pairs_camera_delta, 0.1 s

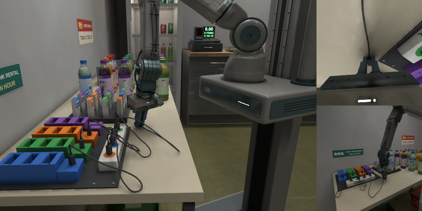R -72 68 915, -19 85 49, -76 19 -62, 12. Base. Camera 357, 0 -95 -30

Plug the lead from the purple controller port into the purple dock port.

position x=+6 y=+2 z=-5 rotation rx=+0.0 ry=+6.6 rz=+2.1 grip=-12 | base forward=+0 left=+0 turn_left=+0.0
